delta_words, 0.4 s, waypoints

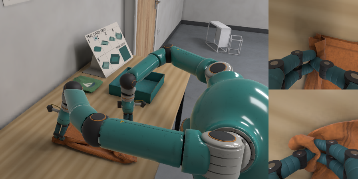R -9 732 970, 1 100 1, 9 1 -100, 0, tips 0 -5 141, 12 8 144, -12 8 145. L -285 695 833, -29 96 1, 19 4 98, 0, tips 0 4 141, 12 -4 144, -12 -6 144. Base. Camera 1548, 2 48 87, 100 -3 0

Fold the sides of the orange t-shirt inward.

R down 2 tipaway 0t500520488i500482491m500481490 L left 1 down 12 away 16 tipnear 6 cw 6 tipleft 5t500479487i500518490m500519490 B500500500
